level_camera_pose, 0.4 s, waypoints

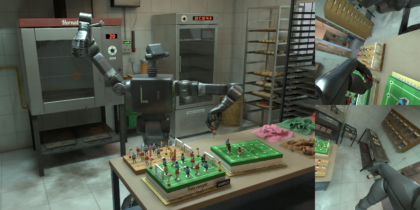R -416 165 1683, 0 100 0, -12 0 -99, 96, tips 15 -12 123, 21 106 124, 4 106 125, -13 107 122, -28 104 102. L 309 568 1571, -8 94 -33, 97 -1 -25, 7, tips 15 -36 124, 24 -57 126, 6 -58 125, -10 -43 56, -22 -42 51. Base. Camera 756, 0 26 96, 100 1 0
R396541671500600500488500401096t500500500i500500500m500500500r500500500l500500500 L577642643492594467597499475007t500500500i500500500m500500500r500500500l500500500 B500500500

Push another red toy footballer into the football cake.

L606645647510594468597498526000t502483494i498510496m500508497
